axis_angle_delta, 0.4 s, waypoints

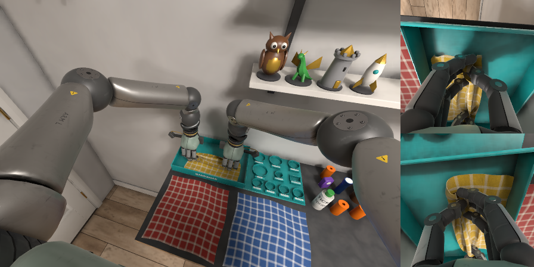R 604 41 27, 0 1 -100, -100 -1 0, 0, tips 0 -9 145, 23 -8 143, 0 7 149, -23 -4 144. L 599 218 30, 0 0 -100, 100 0 0, 0, tips 0 6 145, 23 6 143, 0 -10 150, -23 4 144. Base. Camera 136 28 650, 69 22 -69, 31 -95 0

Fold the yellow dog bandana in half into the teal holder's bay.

right position: 0.3 -0.3 1.3; rotation: 0.09 -0.99 -0.05 7.5; thumb: 0.0 1.6 -0.8; index: 0.0 -0.1 0.0; middle: 0.0 -1.5 -0.6; ring: 0.0 -0.3 -0.2
left position: 0.4 0.1 1.2; rotation: -0.13 -0.99 0.00 7.7; thumb: 0.0 -1.7 -0.9; index: 0.0 0.0 0.0; middle: 0.0 1.6 -0.7; ring: 0.0 0.1 -0.1
base: 0.0 0.0 0.0
